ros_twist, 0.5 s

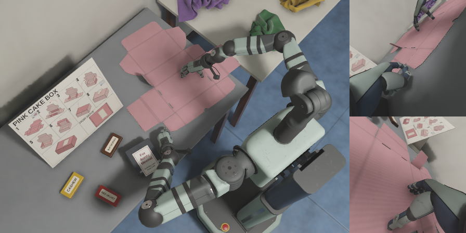R 567 -58 13, 3 3 -100, 61 79 4, 81, tips 12 -9 104, 18 89 104, 3 88 106, -11 90 102. L 384 237 3, 12 -18 -98, -95 26 -17, 0, tips 28 -65 79, 24 -92 102, 4 -34 54, -9 -31 49. Base. Camera -32 560 1585, 28 -25 -93, -62 -79 2

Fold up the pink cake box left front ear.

right_twist: {linear: {x: 0.001, y: -0.001, z: 0.001}, angular: {x: 0.00, y: 0.00, z: 0.00}}
right_gripper: {position: 0.070}
right_thumb: {thumb_x: 0.001, thumb_y: -0.004, thumb_z: 0.000}
right_index: {index_x: 0.000, index_y: 0.000, index_z: 0.000}
right_middle: {middle_x: 0.001, middle_y: 0.003, middle_z: -0.003}
right_ring: {ring_x: 0.000, ring_y: 0.000, ring_z: 0.000}
left_twist: {linear: {x: 0.003, y: 0.000, z: -0.005}, angular: {x: 0.00, y: 0.00, z: 0.00}}
left_gripper: {position: 0.000}
left_thumb: {thumb_x: 0.000, thumb_y: 0.000, thumb_z: 0.000}
left_index: {index_x: 0.000, index_y: 0.000, index_z: 0.000}
left_middle: {middle_x: 0.000, middle_y: 0.000, middle_z: 0.000}
left_ring: {ring_x: 0.000, ring_y: 0.000, ring_z: 0.000}
cmd_vel: {linear: {x: 0.000, y: 0.000}, angular: {z: 0.000}}
